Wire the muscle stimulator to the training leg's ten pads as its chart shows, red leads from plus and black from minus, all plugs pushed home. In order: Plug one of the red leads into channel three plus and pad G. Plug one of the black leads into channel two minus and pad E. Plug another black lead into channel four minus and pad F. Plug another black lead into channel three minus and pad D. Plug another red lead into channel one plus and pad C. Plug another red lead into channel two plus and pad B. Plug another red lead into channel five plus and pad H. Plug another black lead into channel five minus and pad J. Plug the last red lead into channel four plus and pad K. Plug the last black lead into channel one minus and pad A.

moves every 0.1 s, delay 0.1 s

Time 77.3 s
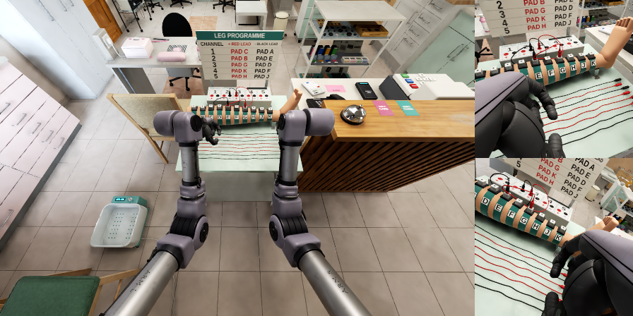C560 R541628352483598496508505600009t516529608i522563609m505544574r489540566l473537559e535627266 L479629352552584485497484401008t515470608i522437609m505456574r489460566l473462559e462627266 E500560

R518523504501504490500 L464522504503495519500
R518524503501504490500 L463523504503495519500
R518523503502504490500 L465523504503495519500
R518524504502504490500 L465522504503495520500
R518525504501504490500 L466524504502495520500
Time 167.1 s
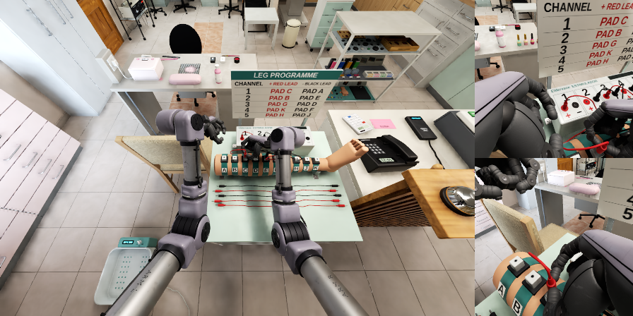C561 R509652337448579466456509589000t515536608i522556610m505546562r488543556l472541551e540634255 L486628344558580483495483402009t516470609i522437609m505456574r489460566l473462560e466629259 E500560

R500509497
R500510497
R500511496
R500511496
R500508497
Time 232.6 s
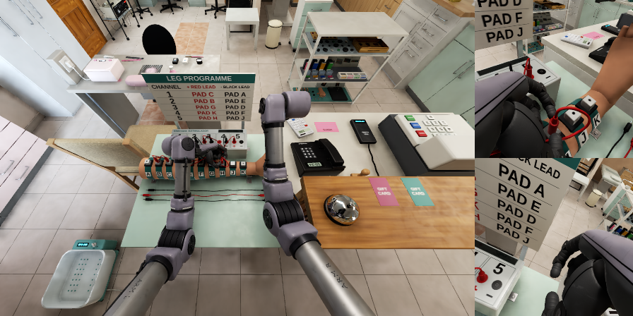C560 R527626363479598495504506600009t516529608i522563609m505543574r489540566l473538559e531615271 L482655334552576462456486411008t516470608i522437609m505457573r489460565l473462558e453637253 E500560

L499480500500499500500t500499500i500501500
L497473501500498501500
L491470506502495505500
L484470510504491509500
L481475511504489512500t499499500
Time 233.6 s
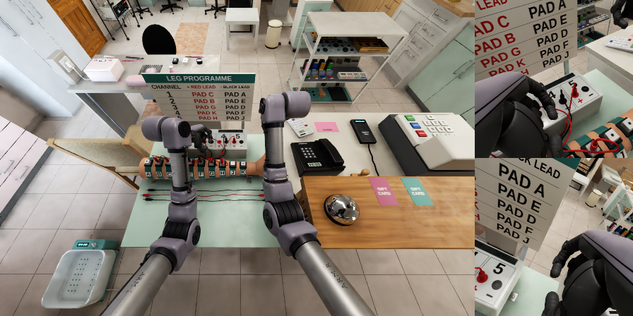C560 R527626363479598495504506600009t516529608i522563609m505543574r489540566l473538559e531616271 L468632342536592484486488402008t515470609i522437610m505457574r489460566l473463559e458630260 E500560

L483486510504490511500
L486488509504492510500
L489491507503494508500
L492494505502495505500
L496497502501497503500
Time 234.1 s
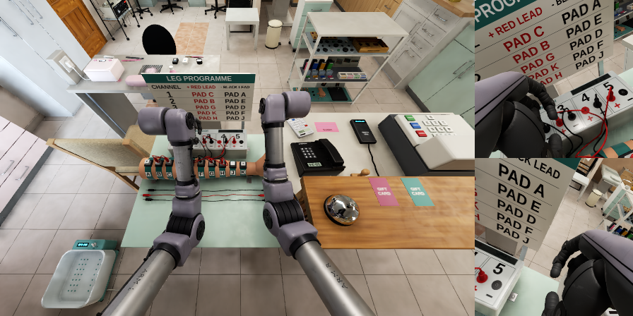C560 R527626363479598495504506600009t516529608i522563609m505543574r489540566l473538559e531616270 L459626347522597495504494400008t515470609i522437610m505457574r489460566l473463559e462626263 E500560

hold
hold
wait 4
R499499500
hold
hold
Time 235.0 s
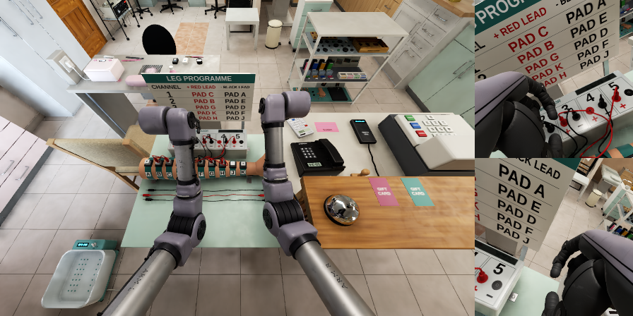C560 R527625363479598495504506600009t516529608i522563609m505543574r489540566l473538559e531615271 L459625348521598496505494400008t515470609i522437610m505457574r489460566l473463559e462626263 E500560

hold
L489498498500503501500t500501500i500499500
L477496494501506502500
L465494491502509504500
L460494489502511505500
L453493488502513505500
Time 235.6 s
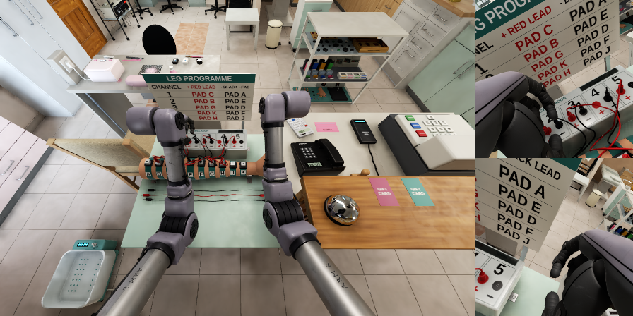C560 R527625363479598495504506600009t516529608i522563609m505543574r489540566l473538559e531615271 L451624345517598496498496400009t515471609i522436610m505457574r489460566l473463559e454627264 E500560

L450493487503514505500
L448492486503514506500
L450492486502514506500
L455492487502512505500
L462494489502510504500
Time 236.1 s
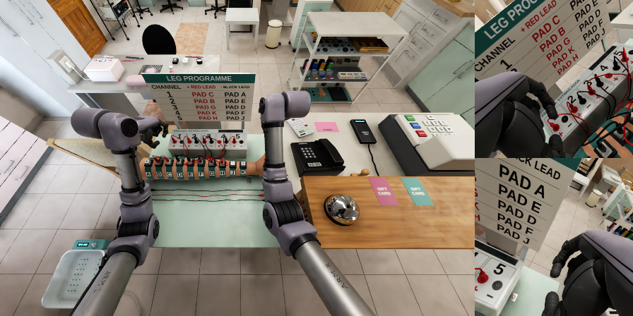C560 R527625363479598495504506600009t516529608i522563609m505543574r489540566l473538559e531615271 L424620338505600497473499404010t515471609i522436610m505457574r489460566l473463559e423628261 E500560

L471496492502508503500
L479497495501506502500
L489498497
hold
hold
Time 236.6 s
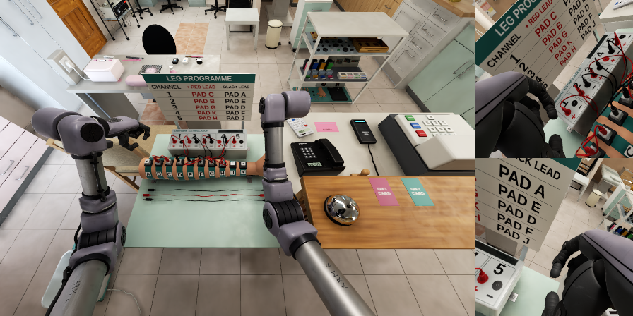C560 R527625363479598495504506600009t516529608i522563609m505543574r489540566l473538559e531615271 L410618335500600500461499408010t515471609i522436610m505457574r489460566l473463559e405624255 E500560

hold
hold
Lt500503503i500496505m500500504
Lt500514512i501483514m500498521
Lt500526515i503468515m500477542
Lt500533510i503468508m500445544
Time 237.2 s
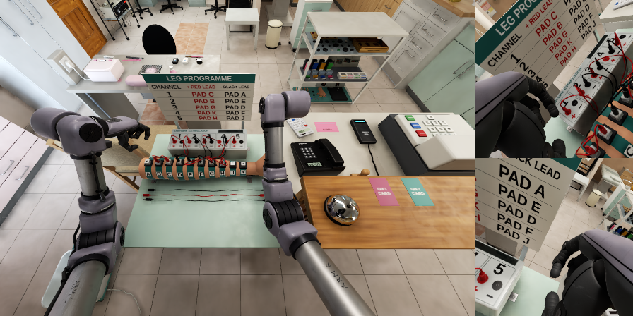C560 R527625363479598495504506600009t516529608i522563609m505543574r489540566l473538559e531615271 L410617335500600499461499408024t515479617i523424621m505457588r489460566l473463559e404624255 E500560

Lt501527503i502477500m500447528
Lm500463509
Lm500482500
Lt500502499
hold
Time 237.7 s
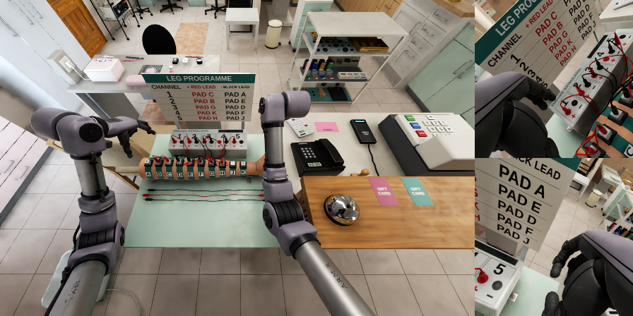C560 R527625363479598495504506600009t516529608i522563609m505543574r489540566l473538559e531615271 L410617335500600499461499408096t515511623i526394624m505396626r489460566l473463559e404624255 E500560

Lt500495501i499505501m500502500
Lt500491501i499509501m500507500
Lt500488501i499511501m500510500
Lt500488500i499510500m500511500
Lt499489500i499510500m500511500
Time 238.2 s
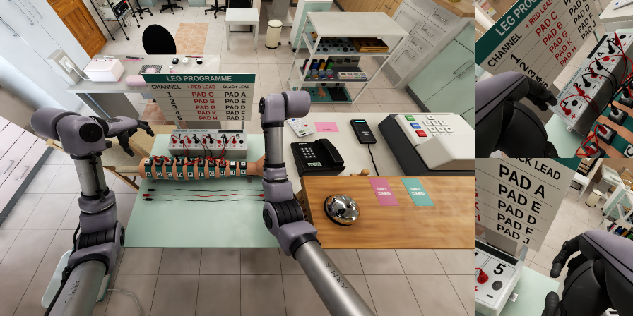C560 R527625363479598495504506600009t516529608i522563609m505543574r489540566l473538559e531615271 L410617335500600499461499408082t516501624i525405626m505402625r489460566l473463559e404624255 E500560

Lt499489500i499510500m500511500
Lt500489500i499510500m500511500
Lt500489500i499510500m500511500
Lt500489500i499511500m500511500
Lt500490500i499511500m500511500
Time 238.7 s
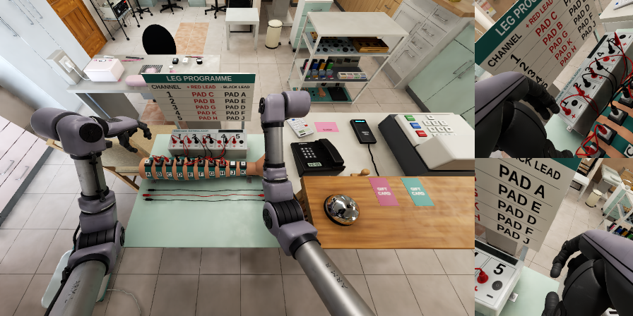C560 R527625363479598495504506600009t516529608i522563609m505543574r489540566l473538559e531615271 L410617335500600499461499408052t515486624i524419626m505418625r489460566l473463559e404624255 E500560

Lt500498500i500505500m500505500
Lt500498500i500504500m500505500
Lt500501500m500501500
Lt501491499i500506499m500505499r500500499l500500499
Lt500499500i500501500m500502500r500500501l500499500
Lt500498500i500501500r500500501
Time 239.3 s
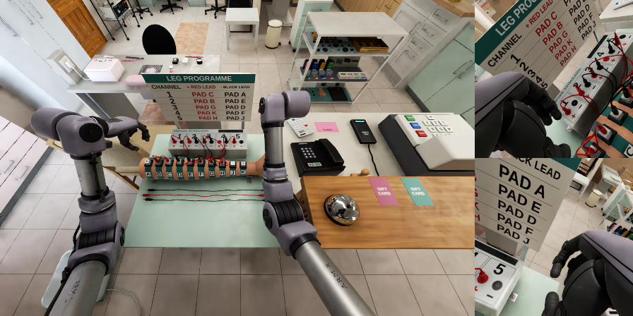C560 R527625363479598495504506600009t516529608i522563609m505543574r489540566l473538559e531615271 L410617335500600499461499408034t515478624i523430626m505429625r489460566l473463559e404624255 E500560

Lt500502500i500498500r500500501l500500501
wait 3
Lt500499500i500501500m500502500
Lt500497500r500500499
Lt501486497i499506499m500507498r500500497l500500498
Lt500499500i500501500m500501500r500500499l500500499
Lt500493498i500504499m500504498r500500499l500500499
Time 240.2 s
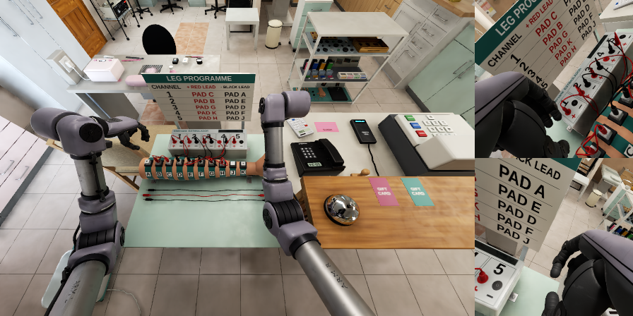C560 R527625363479598495504506600009t516529608i522563609m505543574r489540566l473538559e531615271 L410617335500600499461499408023t516471623i522433625m505433625r489460565l473462559e404624255 E500560

Lt499506502i500498501m500497501r500500502l500500501
hold
Lr500500501
hold
L500503500
L500513500
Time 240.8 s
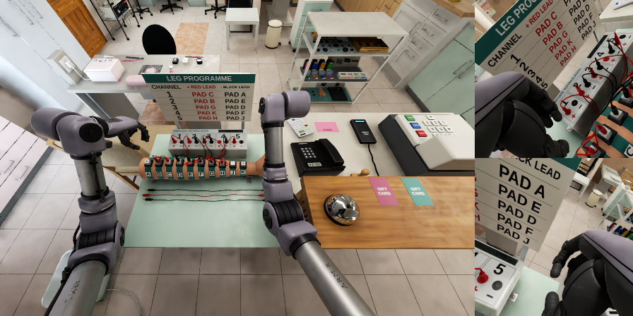C560 R527625363479598495504506600009t516529608i522563609m505543574r489540566l473538559e531615271 L410617335500600499461499408025t515473624i522433626m505433625r489460566l473462559e404624255 E500560

L500525500
L500537500501500500500
L501541500
L500539499
L500531500
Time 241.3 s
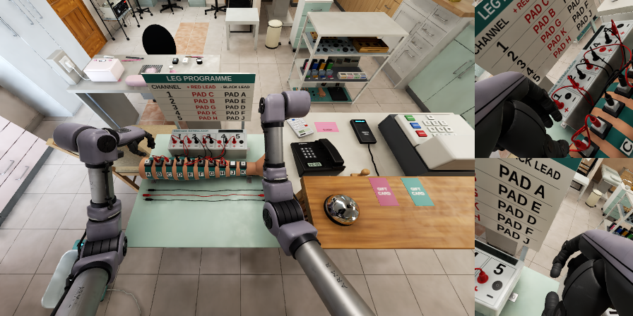C560 R527625363479598495504506600009t516529608i522563609m505543574r489540566l473538559e531615271 L410632335500600500461500408025t515473624i522433626m505433625r489460566l473462559e406630248 E500560

L500522500
L500513500
L500506500
L500502500
hold
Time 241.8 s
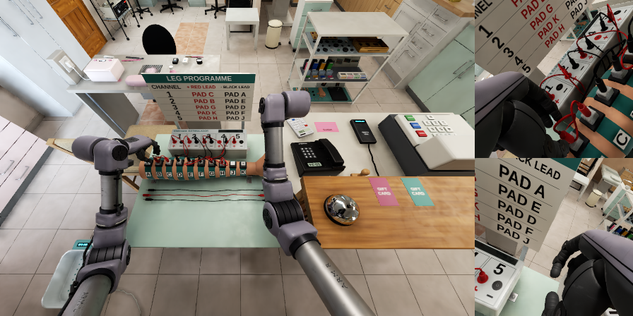C560 R527625363479598495504506600009t516529608i522563609m505543574r489540566l473538559e531615271 L410642335500600500461500408025t515473624i522433626m505433625r489460566l473462559e407634243 E500560

hold
L500506500
L500512500
L500515500
L500512500
L500507500
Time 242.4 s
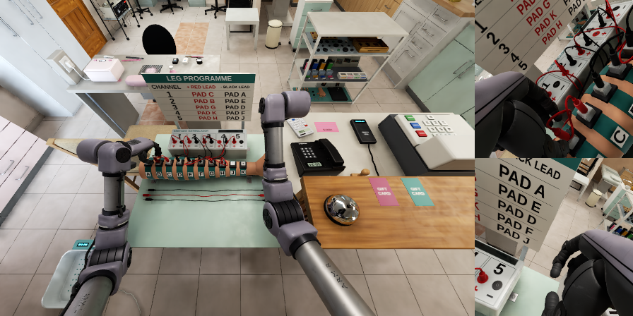C560 R527625363479598495504506600009t516529608i522563609m505543574r489540566l473538559e531615271 L410646335500600500461500408025t515473624i522433626m505433625r489460566l473462559e408635242 E500560

hold
hold
L499500500t500497500i500503500m500502500
L499500500499500500500t500494500i499506500m500505500
hold
Lt500495500i499506500m500505500
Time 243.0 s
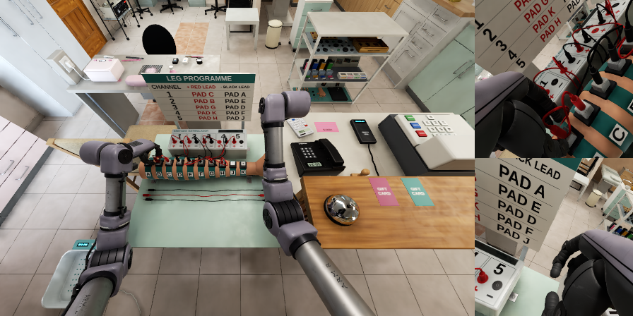C560 R527625363479598495504506600009t516529608i522563609m505543574r489540566l473538559e531615271 L410648334500600500461500408021t515471624i522435626m505435625r489460566l473462559e408635241 E500560

Lt500496500i499506500m500505500
Lt500496500i499506500m500505500
Lt500495500i499507500m500505500
Lt500500499i500502499m500505500
Lm500505500
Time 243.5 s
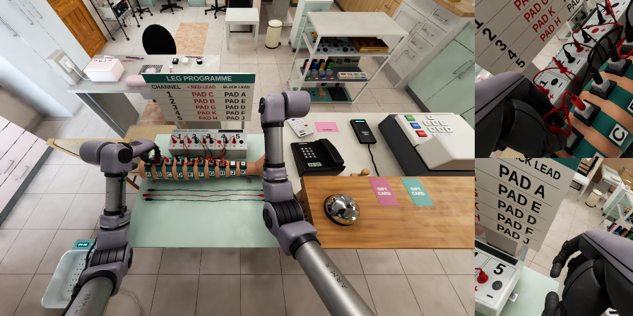C560 R527625363479598495504506600009t516529608i522563609m505543574r489540566l473538559e531615271 L410648335500600500461500408007t515465625i521443627m505442625r489460566l473462559e408635242 E500560

Lm500505500
Lt501491498i499507498m500502498
Lt502480494i499513496m500506496r500500497l500500498
Lt503476491i499515495m500508494
Lt503478492r500500497l500500497
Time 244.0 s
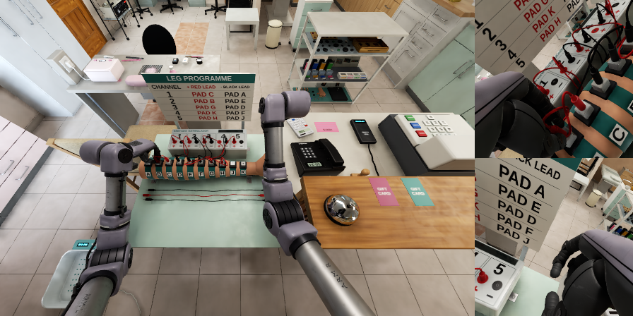C560 R527625363479598495504506600009t516529608i522563609m505543574r489540566l473538559e531615271 L410648335500600499461500408004t515464624i521444626m505447625r489460565l473462559e408635242 E500560

L500500500r500500497
Li499515494r500500497l500500498
Lm500507496r500500497l500500498
hold
L500499500r500499497l500500498
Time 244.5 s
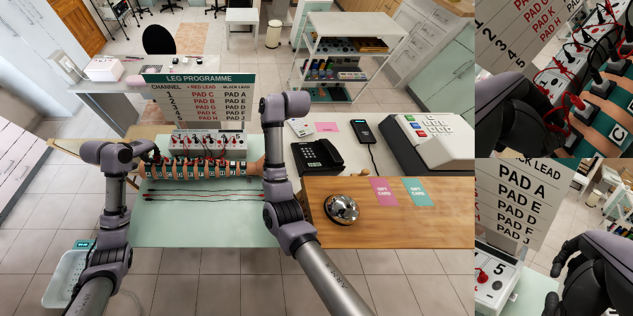C560 R527625363479598495504506600009t516529608i522563609m505543574r489540566l473538559e531615271 L410648335500600500461500408002t514463624i521444626m505447624r489460561l473462556e408635242 E500560

L500497500
L500496500r500499498l500499498
L500496500t503478491i499516494m500508496r500499498l500499498
L500496500t504475490i499518493m500510495r500499499
R500500501 Lt504473488i498520492m500511494r500499499l500499499
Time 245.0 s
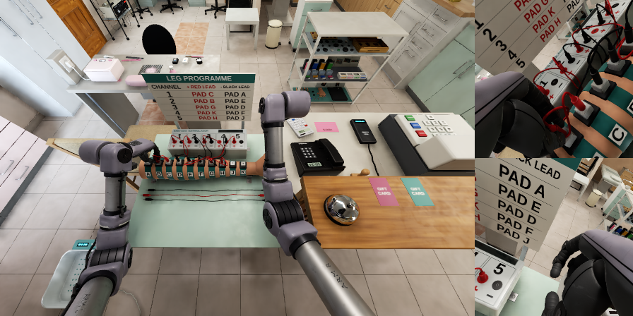C560 R527625363479598495504506600009t516529608i522563609m505543574r489540566l473538559e531615271 L410647334500600499461499408002t514462624i521443626m505447625r488458556l473461552e408635242 E500560

Lt504472487i498521491m500512493r500499499l500499499
hold
Ll500499499
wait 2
L500496500
hold
